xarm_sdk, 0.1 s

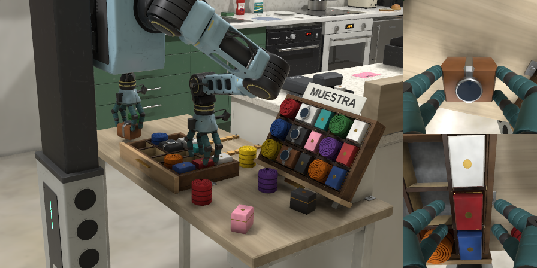R 305 -10 80, 0 0 -100, -1 -100 0, 60, tips 19 -38 131, 19 38 131, -19 38 131, -19 -38 131. L 273 424 69, 0 0 -100, 28 -96 0, 63, tips 18 39 131, 19 -41 131, -19 -41 131, -19 39 131. Base. Camera -555 -1282 662, 53 79 -32, 83 -55 1
right.set_servo_cartesian([305.3, -10.0, 79.7, 179.8, 0.3, -0.8])
right.set_gripper_position(460)
right.move_thumb(18.6, -38.3, 130.5)
right.move_index(18.6, 38.3, 131.1)
right.move_middle(-18.6, 38.0, 130.8)
right.move_ring(-18.6, -38.2, 130.8)
left.set_servo_cartesian([273.1, 424.0, 68.6, 179.9, 0.1, 16.0])
left.set_gripper_position(480)
left.move_thumb(18.3, 38.6, 131.0)
left.move_index(18.6, -40.7, 131.2)
left.move_middle(-18.6, -40.6, 131.2)
left.move_ring(-18.6, 38.8, 131.2)
base.move(0.0, 0.0, 0.0)

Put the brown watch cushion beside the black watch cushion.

right.set_servo_cartesian([313.0, -32.9, 93.4, 179.7, 0.3, -12.8])
right.set_gripper_position(466)
right.move_thumb(18.6, -38.4, 130.6)
right.move_index(18.6, 39.4, 131.0)
right.move_middle(-18.6, 38.2, 130.8)
right.move_ring(-18.6, -38.6, 130.8)
left.set_servo_cartesian([268.9, 392.2, 115.8, 179.9, 0.2, 14.0])
left.set_gripper_position(371)
left.move_thumb(18.3, 33.2, 130.5)
left.move_index(18.6, -30.7, 130.2)
left.move_middle(-18.6, -30.6, 130.2)
left.move_ring(-18.6, 28.8, 130.2)
base.move(0.1, -0.1, 0.0)
